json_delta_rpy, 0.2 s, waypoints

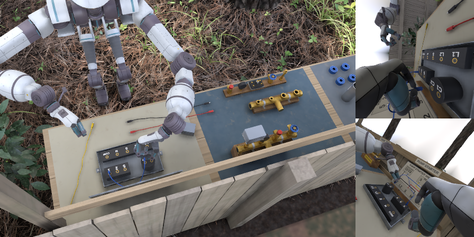R 808 -211 192, 42 23 -88, 76 44 48, 12, tips 24 35 133, 26 81 135, 9 55 93. L 1000 58 132, 66 -35 -67, 43 90 -6, 0, tips 24 -44 134, 28 -69 136, 9 -56 79. Base. Camera 1549 -33 1701, -41 18 -89, 29 96 6

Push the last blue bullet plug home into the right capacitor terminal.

{"right": {"position": {"x": -0.1, "y": 0.1, "z": 0.1}, "grip": 0.11, "thumb": {"thumb_x": -0.2, "thumb_y": -0.2, "thumb_z": 0.0}, "index": {"index_x": 0.1, "index_y": -0.1, "index_z": -0.1}, "middle": {"middle_x": 0.0, "middle_y": 0.2, "middle_z": -0.6}}, "left": {"position": {"x": -0.4, "y": 0.5, "z": -8.3}, "rotation": {"roll": 0.3, "pitch": -1.5, "yaw": 0.0}, "thumb": {"thumb_x": 0.8, "thumb_y": -5.0, "thumb_z": -2.1}, "index": {"index_x": 0.7, "index_y": 4.0, "index_z": -2.1}, "middle": {"middle_x": 0.0, "middle_y": 0.0, "middle_z": 0.1}}, "base": {"forward": 0.0, "left": -0.1, "turn_left": 0.0}}
